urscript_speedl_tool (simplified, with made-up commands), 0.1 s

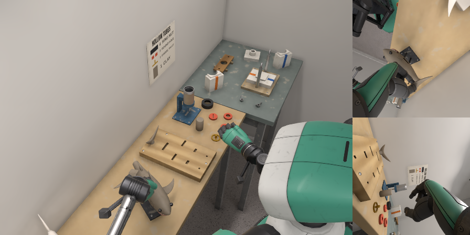R 192 922 873, -3 47 88, -81 -53 26, 16, tips 15 25 124, 15 68 126, 6 44 74, -10 40 66, -22 39 59. L -147 859 610, -40 34 85, -48 -87 12, 0, tips 15 -39 124, 16 -55 126, 7 -45 63, -10 -43 56, -22 -42 51. Base. Camera 1056, 0 69 72, 100 1 0

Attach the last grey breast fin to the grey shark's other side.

right: speedl(in_tool([0.000, 0.000, 0.000, 0.00, 0.00, 0.00]), a=5)
right: rq_move(214)
right: set_thumb([0.000, 0.000, 0.000])
right: set_index([0.000, 0.000, 0.000])
right: set_middle([0.000, 0.000, 0.000])
right: set_ring([0.000, 0.000, 0.000])
right: set_little([0.000, 0.000, 0.000])
left: speedl(in_tool([0.072, -0.093, -0.008, -0.29, -0.64, 0.34]), a=5)
left: rq_move(255)
left: set_thumb([0.000, 0.000, 0.000])
left: set_index([0.000, 0.000, 0.000])
left: set_middle([0.000, 0.000, 0.000])
left: set_ring([0.000, 0.000, 0.000])
left: set_little([0.000, 0.000, 0.000])
set_base([0.000, 0.000, 0.00])
